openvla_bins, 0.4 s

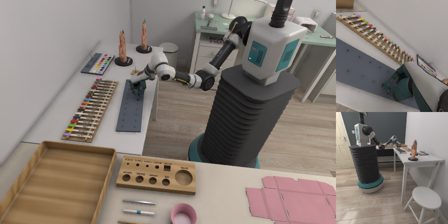R -161 -100 1125, -8 74 66, -99 -14 4, 5, tips 15 32 124, 16 61 126, 6 43 74, -10 40 66, -22 39 59. Base. Camera 1516, 8 -74 -66

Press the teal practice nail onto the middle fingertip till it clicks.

128 132 131 128 128 128 0 128 133 128 129 121 128 128 128 128 128 128 128 128 128 128 128 128 128
